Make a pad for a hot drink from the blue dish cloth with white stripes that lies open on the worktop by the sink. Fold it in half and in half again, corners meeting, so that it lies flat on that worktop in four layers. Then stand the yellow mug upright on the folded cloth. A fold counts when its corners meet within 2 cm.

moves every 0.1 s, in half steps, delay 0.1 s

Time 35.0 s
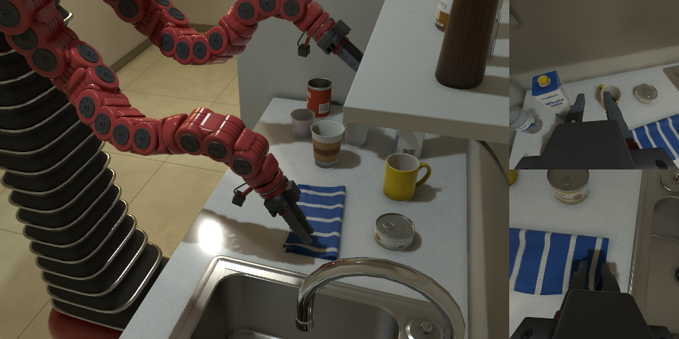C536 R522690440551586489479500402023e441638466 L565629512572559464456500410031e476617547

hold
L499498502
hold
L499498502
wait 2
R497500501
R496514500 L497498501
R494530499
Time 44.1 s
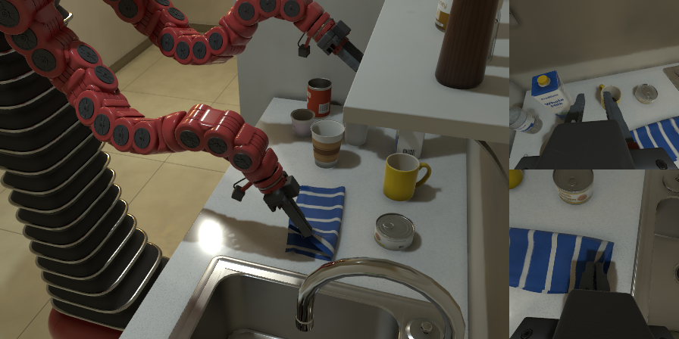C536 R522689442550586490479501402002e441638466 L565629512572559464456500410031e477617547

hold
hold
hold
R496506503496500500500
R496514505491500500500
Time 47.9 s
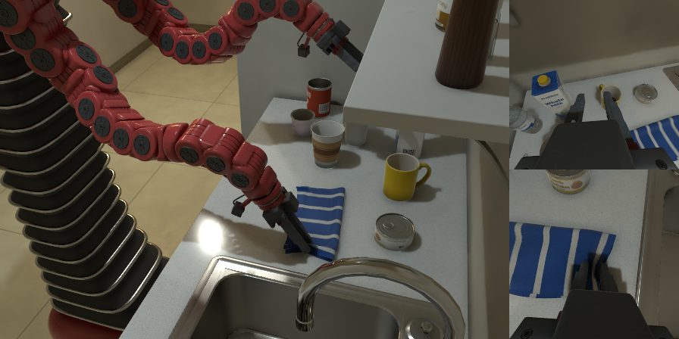C536 R522697441552585492479503402013e440641466 L565629512572559464456500410031e477617547

R498512513506498501496
R500512513506498501500
R500512513
R498512513504500502500
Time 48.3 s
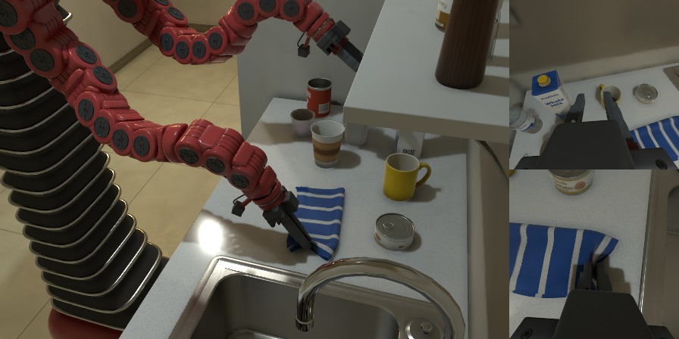C536 R522697442552585494479506402007e440642466 L565629512572559464456500410031e477617547

hold
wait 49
R499508506
R499490506498500504500
R499470506494500504500
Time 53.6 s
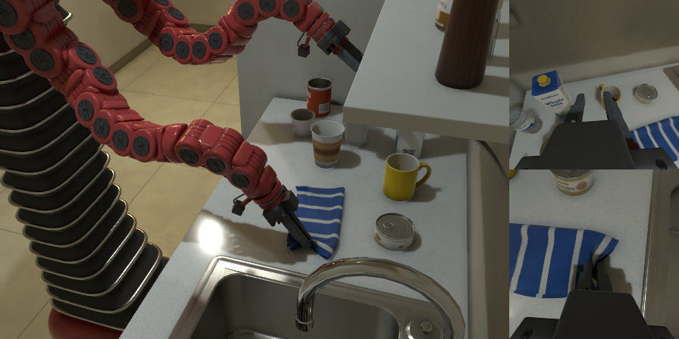C536 R522697443552585494479506402007e440642466 L565629512572559464456500410031e477617547

R500450504489500504500
R499444502490500502500
R496460503493500501500
hold
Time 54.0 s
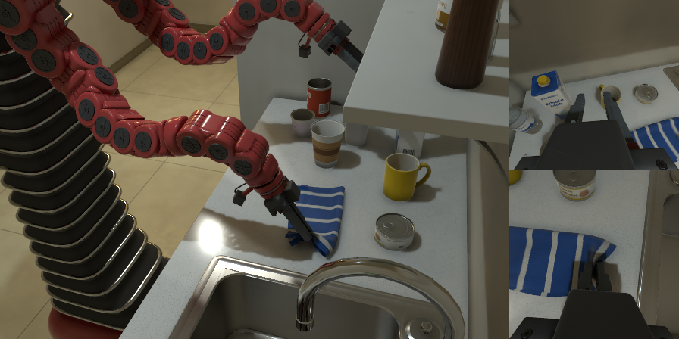C536 R522691444550586491479502402007e441639467 L565629512572559464456500410031e477617547

hold
hold
hold
R498496499
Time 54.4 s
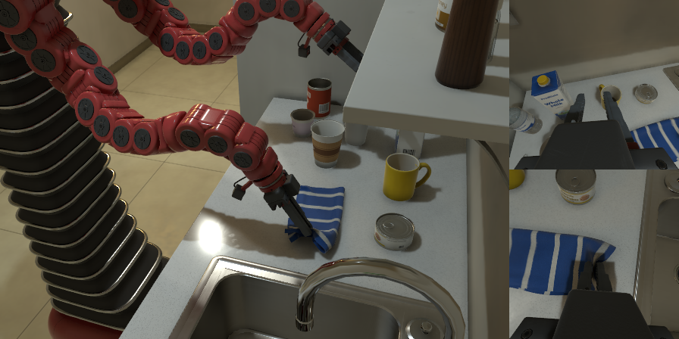C536 R522689444550586489479500402007e441638467 L565629512572559464456500410031e476617547

R498492499
R497474492
R494452484
R493422474
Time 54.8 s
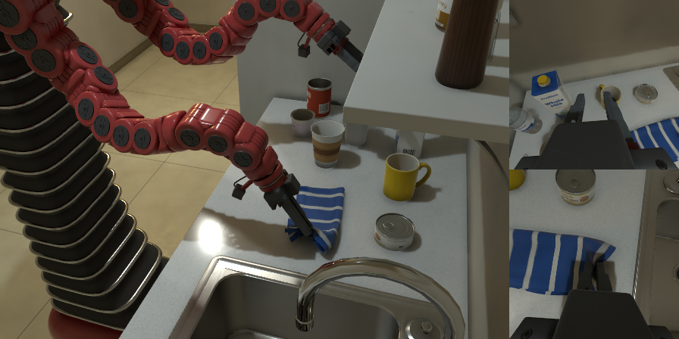C536 R522688443550586489479500402007e441638467 L565629512572559464456500410031e476617547

R489404468501500498500
R491390464
R491386460499500497500e509426469 Le504500502
R493384459
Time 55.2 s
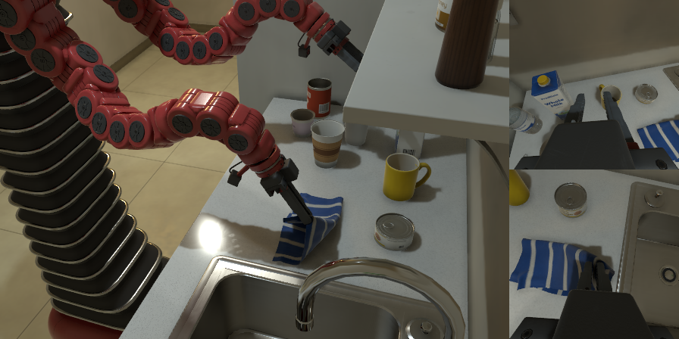C536 R521673438551585489479500402007e441630462 L565629512572559464456500410031e476617547

R490386457
R489386459501498498500
R488386456
R488388456499500497500
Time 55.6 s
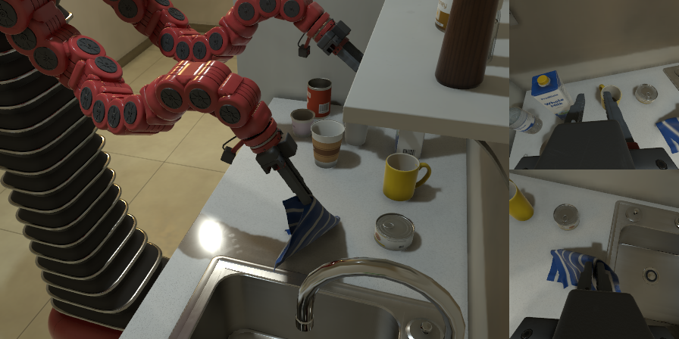C536 R520653430552585489479500402007e442616456 L565629512572559464456500410031e476617547

R491396464
R498444499
R505504536
R511554563
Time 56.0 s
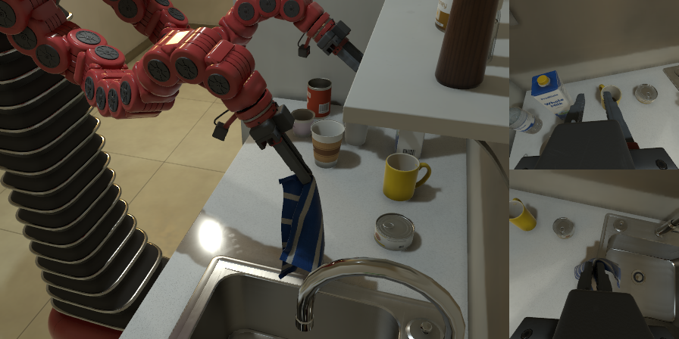C536 R518636424553584489479500402007e444603453 L565629512572559465456500410031e476617547

R512574575
R514580580
R514582585501500503500
R516576590
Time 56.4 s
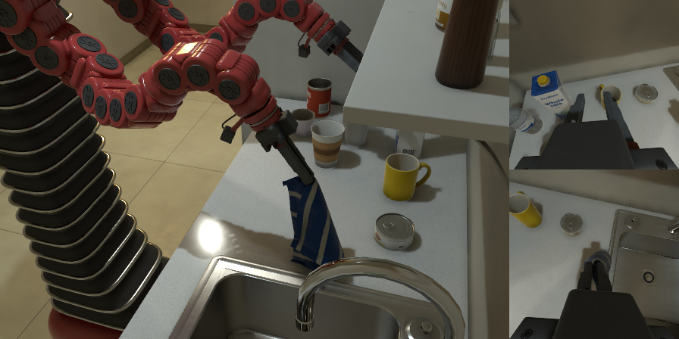C536 R521647436553584488479500402007e443614458 L565629512572559464456500410031e477617547

R518570596
R519560598
R519556603
R519550607
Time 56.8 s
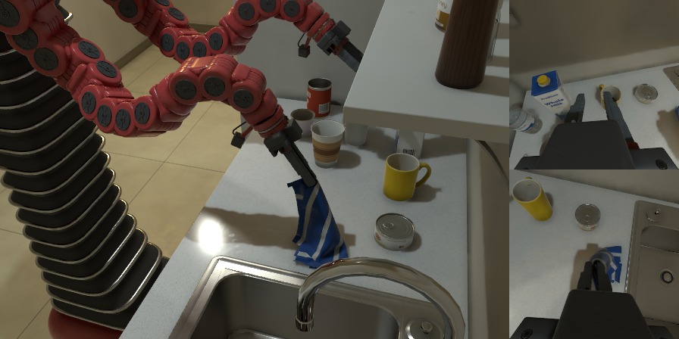C536 R524660452552585489479500402007e444624467 L565629512572559464456500410031e476617547

R520542610
R521538612
R522536611
R520538601501500503500
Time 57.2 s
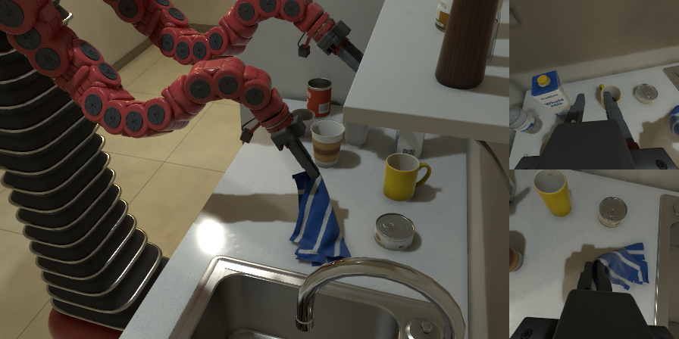C536 R528669471552585489479500402007e447631480 L565629512572559464456500410031e476617547

R516540581
R503540521e499514515
R487538454
R475536405
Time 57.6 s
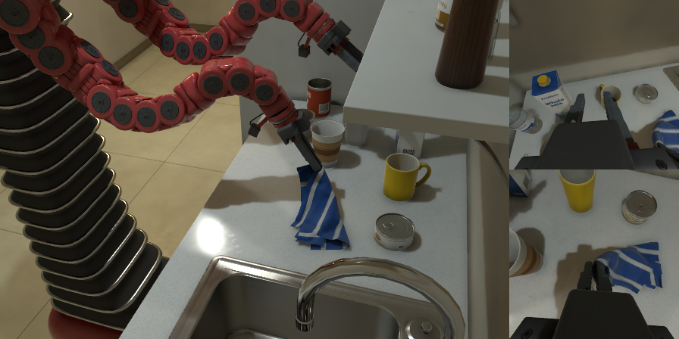C536 R531676485551585489479500402007e449635490 L565629512572559464456500410031e476617547

R475530392
R479526410
R482520431
R488510461
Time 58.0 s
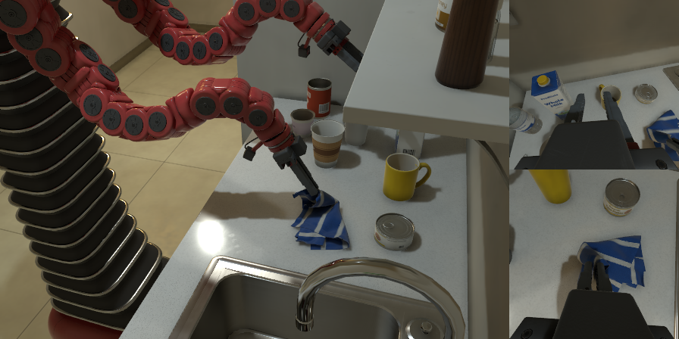C536 R528683468551585489479500402007e445637480 L565629512572559464456500410031e477618547

hold
hold
hold
hold
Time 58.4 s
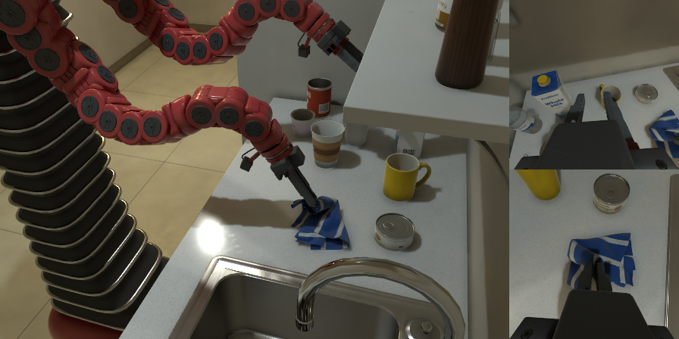C536 R526684463551585489479500402007e443638477 L565629512572559464456500410031e477618547

R497492510500508500500 L498496513498498499500
R498482521500516500500 L501494525498496499500
R498472537499528502500 L501492543498494499500
R496464549499536502500 L505488554500492500500
R492464554499542502500 L504488560500490500500
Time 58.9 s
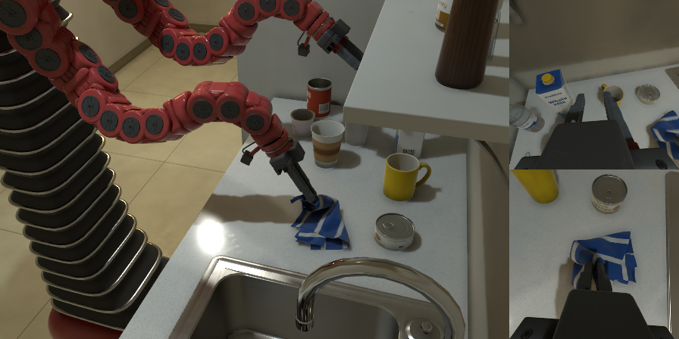C536 R526682466550585485471500404007e444637480 L565629515573559465458499409031e477618548

R491468556500546500500 L506488561501490498500
R484482555500546500500 L503490557501492498500
R482490556500546500500 L505488554501492498500
R477502556499546502500 L504488551500492500500e506494516
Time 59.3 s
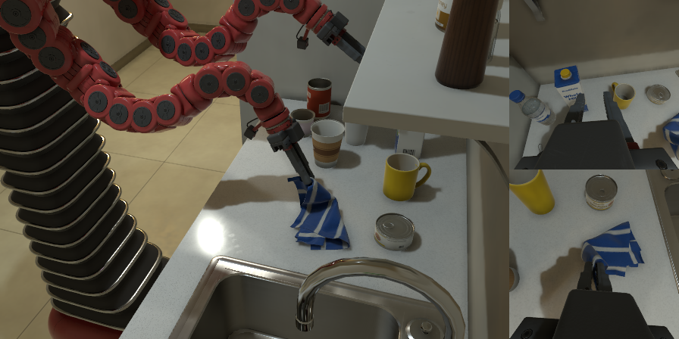C536 R525677476544586473447500415007e448635491 L566627526575559469463500407031e477619552

R476512557499546502500 L504488551500492500500e506494519
R474520558500546500500 L502490546500494500500e506496519
R470526557500544500500 L501492543500494500500e508498515
R474528545500540500500 L502494537500494500500e506498514
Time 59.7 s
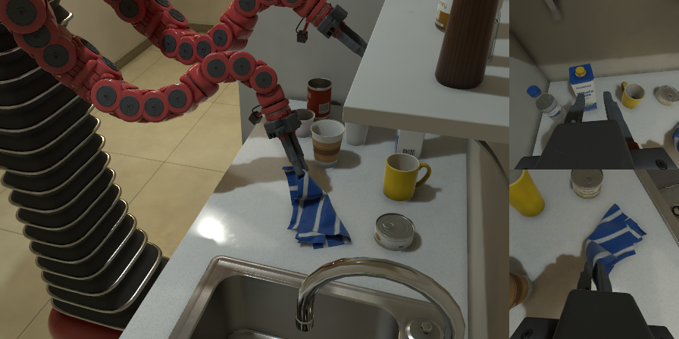C536 R521679485534586462426500433007e451635506 L568626534577558473467500406031e478618555

R481530535498536499500 L502494532500494500500
R486540520500530500500 L501494534500494500500
R491552509500524500500 L500492536
R495554497500518500500 L501492534500496500500
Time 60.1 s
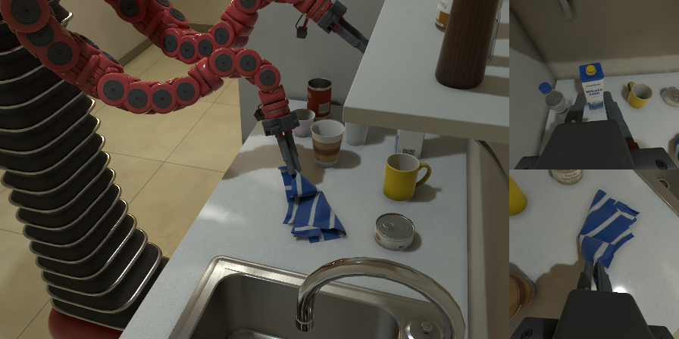C536 R518685492525586455412500452007e453636517 L568625541577558475470499405031e478618558

R495552491500514500500 L500492527500496500500
R499530493500508500500 L499494515
R497514496
hold
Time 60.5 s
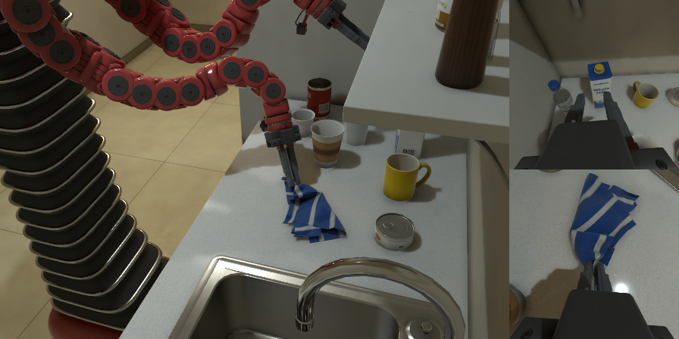C536 R517694492520586452408499461007e454638520 L569624546578559477472499404031e479618561

hold
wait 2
R499498497
R500498496 L497496496
hold
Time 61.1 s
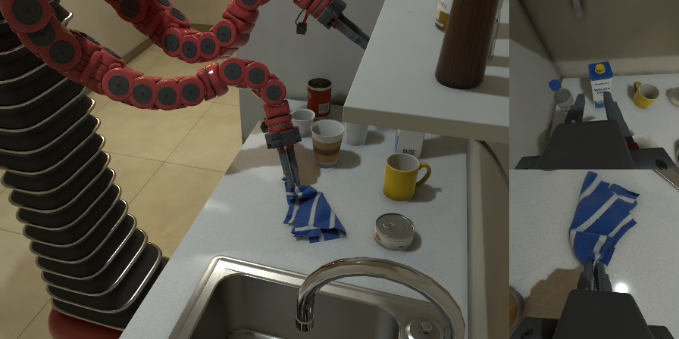C536 R518695491520586453408499461007e454638520 L569624546578559477472499404031e479618561

hold
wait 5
R497502501501502498508
R497504501499502497519
R496492498499498497500
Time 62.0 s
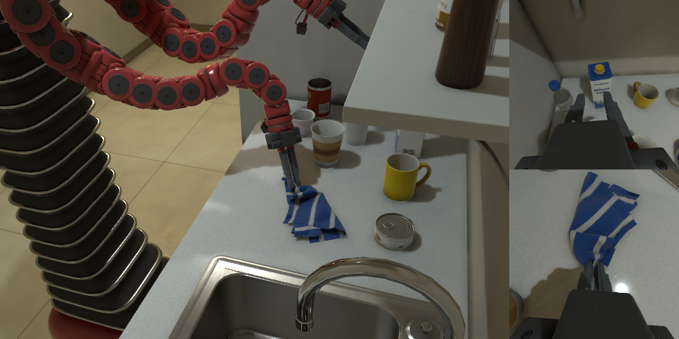C536 R518695491520586453408500461007e454638520 L569624546578558477472499404031e479618561

R496472494500492500516
R496454480500482500500
R493448468500472500500 L495498497
R490460453500464500500 L482510487502506501500
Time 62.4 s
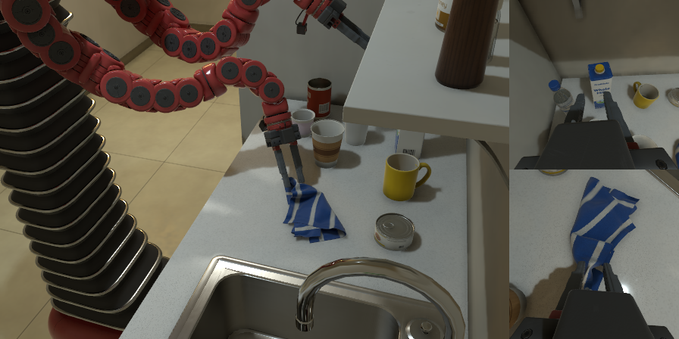C536 R518692491522586453410500457030e453638517 L569624546578558477472499404031e479618561

R488476447500458500500 L465522472503512504500
R487488445500456500500 L442540454504520506500
R486494446499456502503e457510406 L427554440505524509503
R488494447500456500500 L416564430505528512500
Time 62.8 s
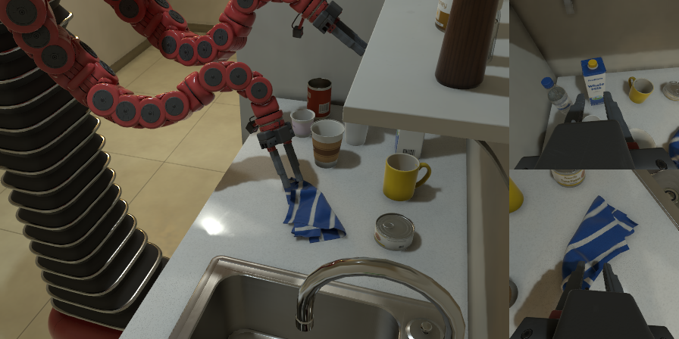C536 R516686482533585460422500437030e446641503 L564628542576560473467500406031e476620559

R487498449500456500500 L414564425507530512504
R486504446500454500500 L413564422506530514500
R489506446500454500500 L414568420508530515500
R487518445500456500500 L414570420508528515500
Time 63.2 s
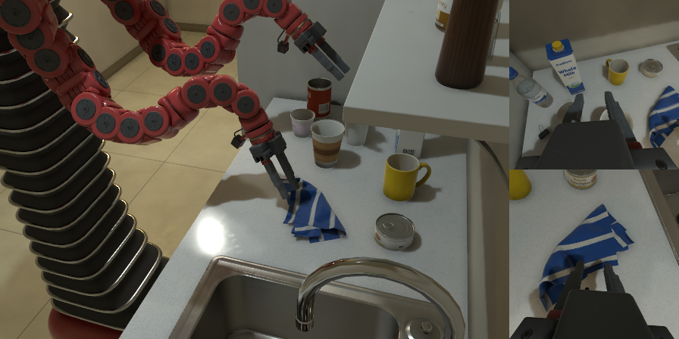C536 R514686473542585470442500419033e438642487 L550639530566566464451501413035e468627553

R488524447500460500500 L417570424509528513500
R490524457500466500500 L420574428511528514500
R493518468500474500500 L422576431511530514504
R497508483501484498500 L426582433513530515500
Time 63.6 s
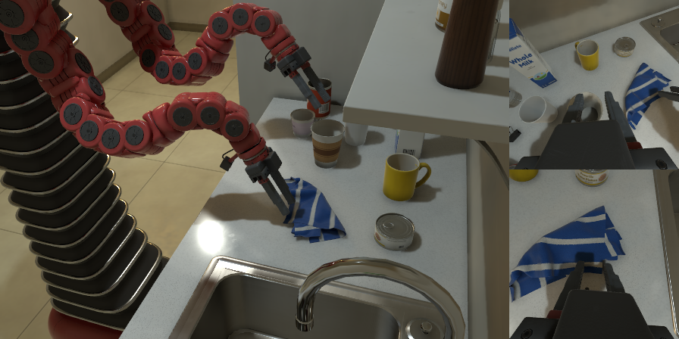C536 R513690464548586481464499407033e431644475 L535652516553573457437500422035e461632548

R497502492 L429588436514530513500e473526473
L435594442514528513500
L439600446514526513500
L450604456514522511500
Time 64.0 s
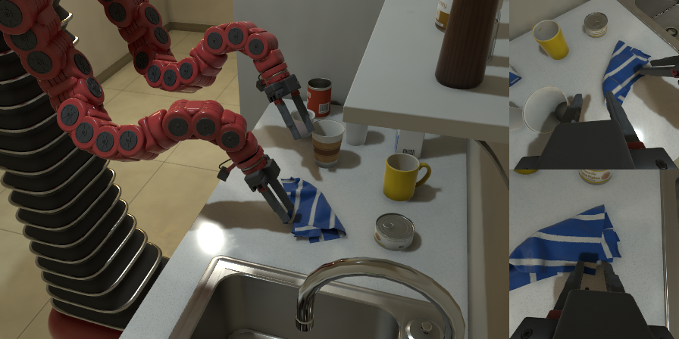C536 R512692461550585485471500404033e430645472 L523667504539580455424501435039e455637544

L463600466514518509500
L476588481510514507500
L486564491
L494536499
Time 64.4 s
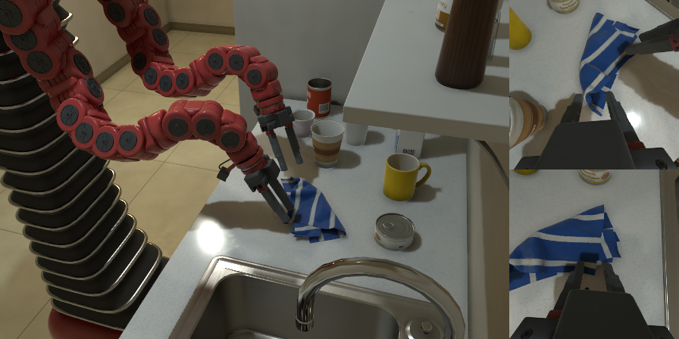C536 R512691461550585485470500404033e430645472 L516686497528586458417500445039e453643542

L497514501
hold
hold
hold
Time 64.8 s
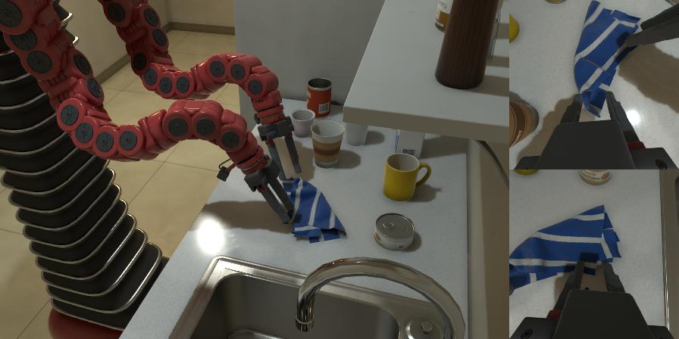C536 R512691461550585485470500404033e430645472 L516691497527587458416500446039e453646543

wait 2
R498496504 L498498504
hold
R498498504
L499496502
hold
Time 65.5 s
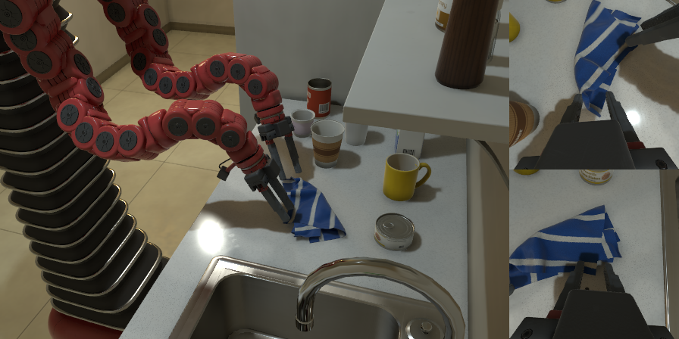C536 R512691461550585485470500404033e430645472 L516691497527587458416500446039e453646543

hold
R497504501 L495508506500494500500
R497514501 L492518512500488500503
R497522501 L489528514500484500500
R497522501499500502500 L488528516500484500500
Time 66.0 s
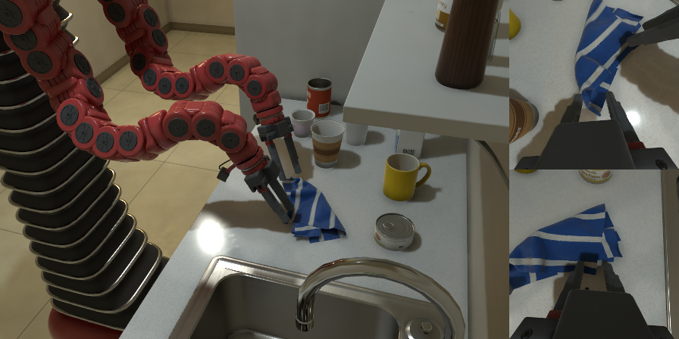C536 R512693461550585485470500404033e429645473 L515692498529587459418500443039e451647543

R497518501 L489524513500486500500
R497514501 L494518508
R499512502 L496514503
R499510502 L497510501
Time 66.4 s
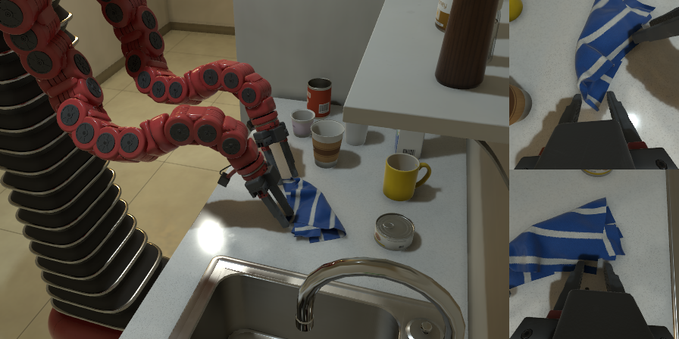C536 R512696461549586484470499404033e429647474 L514697500532587461423500436042e447650543

R499506502 L499506502
hold
R497504501
hold
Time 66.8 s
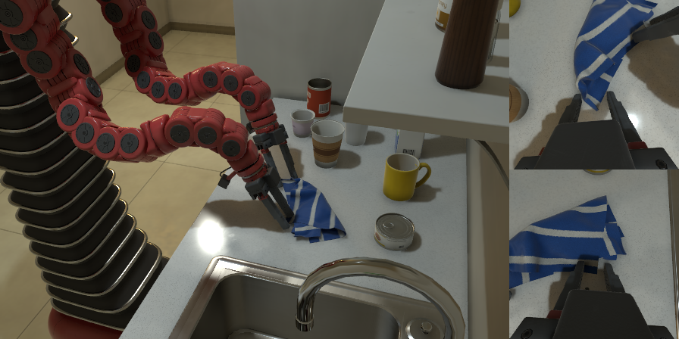C536 R512697461549586484470500404032e429647474 L514698500532586461423500436042e447651544

L499500502
hold
R498504504
R499504506500500500494 L499500502502500501492
R500504509
R501504512501500503488 L499500502500500500484
R502504510
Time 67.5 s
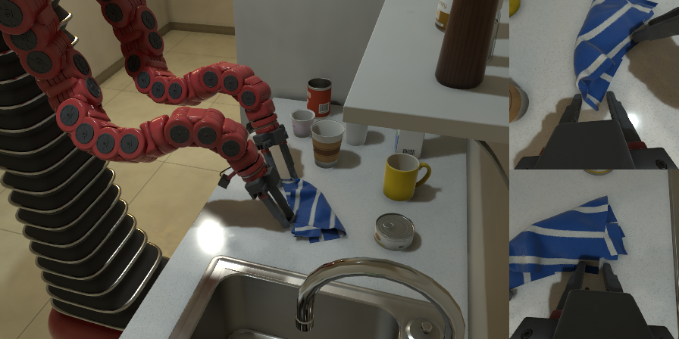C536 R512697462550585485470500404027e429648474 L513698500532587462423500436035e447651543

R502504510499500502490 L501500503500500500490
R501502512500500500490
R500502509500500500497 L500500500500500500492
R501500512
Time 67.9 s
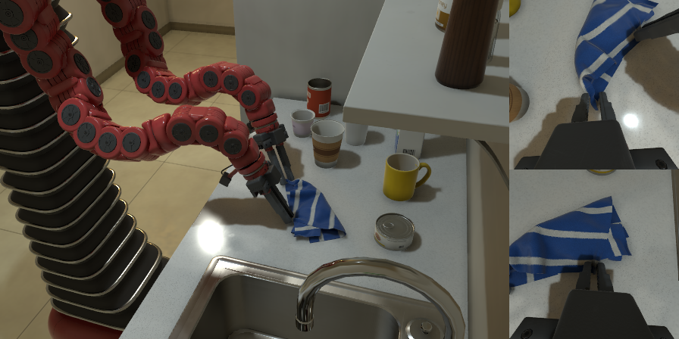C536 R513697464549586485470500404009e430648475 L514698500532587461423500436016e447651544

R501498512499500502495 L500498500500500500495
hold
R500498504 L500498500
hold
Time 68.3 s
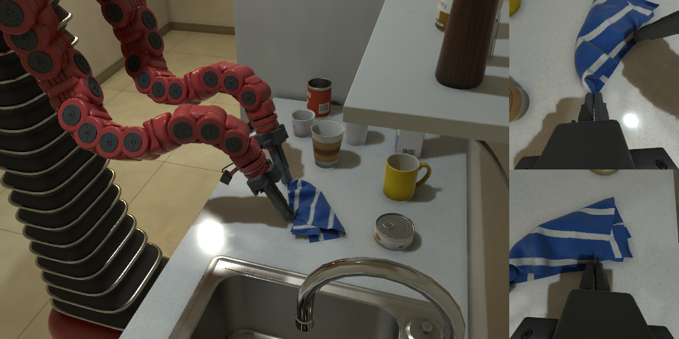C536 R513697465549586484470500404002e431648476 L514698500532587462423500436003e447651544

R497494501 L498494499
R495484502 L496484500
R491472505 L494472504
R488464505 L493464505
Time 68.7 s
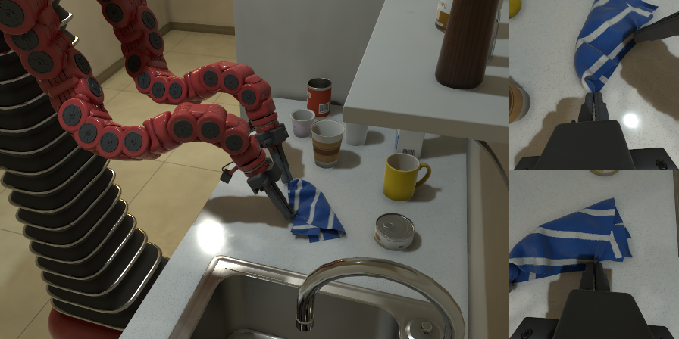C536 R513696465549586484470499405002e431647476 L514697500532587462423500436003e447650543

R488464505 L493466505
R492474503 L496476505
hold
L497494501
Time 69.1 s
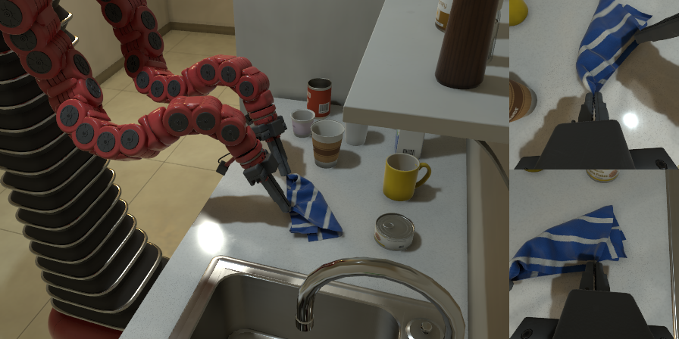C536 R511691466549586484470499404002e430645475 L513692501532587462423500436003e447648543

hold
hold
hold
R494478495501498498500 L496478500500496500500
R486456487499496497500 L495456497500492500500
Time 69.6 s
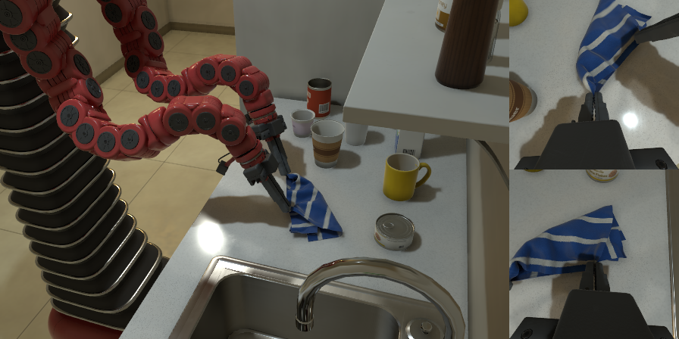C536 R511691466549586484470499404002e430645475 L513691501532587462423500436003e447648543

R480430477500492496500 L491428496499488497500
R474412472500488496500 L487412494499486497500
R471402468500486496500 L486402493499484497500e491448460
R469398467500486496500e480448441 L486398493498484499500e489434450
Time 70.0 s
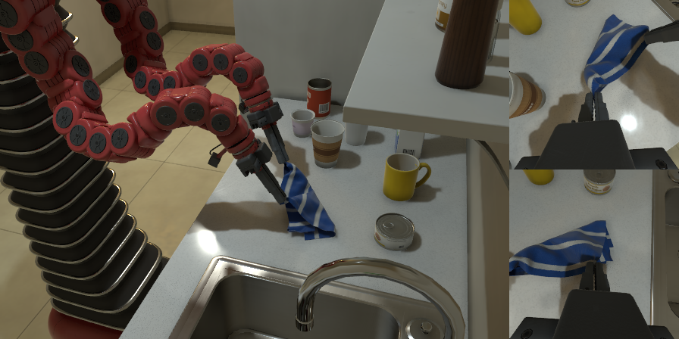C536 R508679462552585487475500403002e427641469 L511679500536586463428500431003e445644539

R469396467498488495500e476432435 L485398495498484499500e482424445
R471396468500488496500e469418431 L483394494498486499500e479418443
R472392471499488493500e468406433 L486390493499486497500e478410445
R472392475501490494500e474414443 L485392495499486497500e474404448
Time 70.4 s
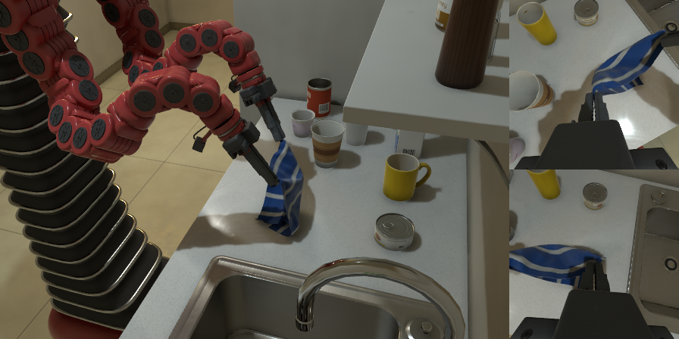C536 R503661456555583490482500402002e423630459 L509661498540585466434500424003e442632530

R473392478501490494500 L486392493499486497500e472398453
R476390477500490496500 L485394495497488496500
R477394480498490495500e487426463 L487394496497488496500e479408470
R478398481498492495500e488432465 L487400498497488496500e483418476
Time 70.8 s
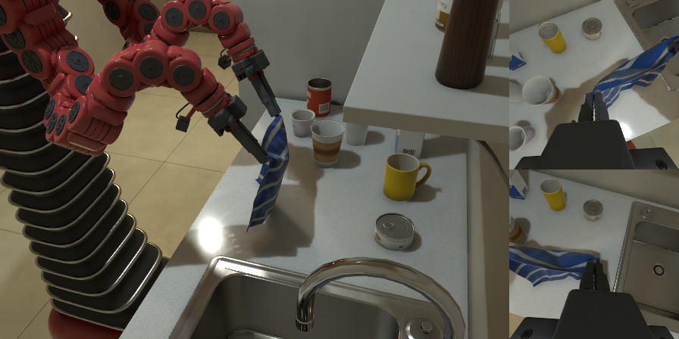C536 R499642451559581494488501401002e418616449 L507642497544584468441500420003e437615522

R481416484500494496500e489444472 L488414497e486430484
R486432489500494496500 L492432498499492497500e495448491
R490462493 L496460500
R496478500
